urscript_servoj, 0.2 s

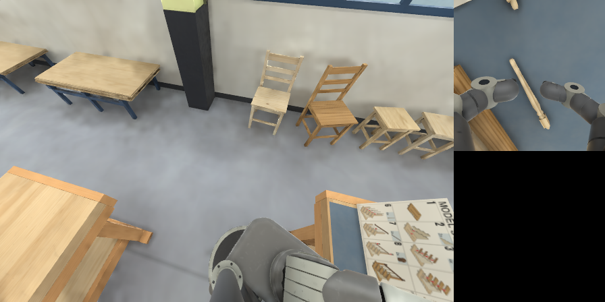R joints 68 56 -17 80 4 56 -15, 187 -630 64, 0 1 -100, 0 -100 -1, 24, tips 0 -24 158, 30 124 157, 0 23 160, -30 125 157. Torso joints 871. Base. Camera -6 200 866, 42 33 -84, 62 -78 0
servoj([1.1878, 0.9779, -0.2880, 1.3906, 0.0692, 0.9742, -0.2657])
rq_move(216)
set_thumb([0.000, -0.024, 0.158])
set_index([0.030, 0.124, 0.157])
set_middle([0.000, 0.023, 0.160])
set_ring([-0.030, 0.125, 0.157])
set_torso([0.871])
set_base([0.000, 0.000, 0.0000])

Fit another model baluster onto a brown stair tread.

servoj([1.2098, 0.9458, -0.2312, 1.4420, 0.0173, 0.9243, -0.4491])
rq_move(215)
set_base([0.000, 0.000, -0.0001])
